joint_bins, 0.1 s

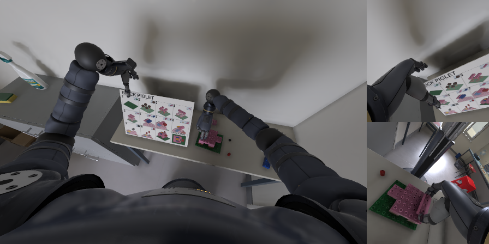R joints 47 14 -61 63 77 -105 -123, 454 -92 856, 0 -1 -100, -97 25 0, 59, tips 16 9 124, 24 83 125, 6 83 125, -10 43 56, -22 42 51. L joints 35 42 -17 117 40 -98 31, 535 282 1110, 0 0 -100, -100 0 0, 96, tips 15 12 123, 21 -106 124, 4 -106 125, -13 -107 122, -28 -104 102. Torso joints 811. Base. Camera 118 6 1507, 52 5 -85, 9 -100 0

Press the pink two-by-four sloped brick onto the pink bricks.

128 128 128 127 128 129 127 116 128 128 128 128 128 128 128 128 128 128 128 128 128 128 128 128 128 128 128 128 128 128 255 128 128 128 128 128 128 128 128 128 128 128 128 128 128 128 128 128 128 128
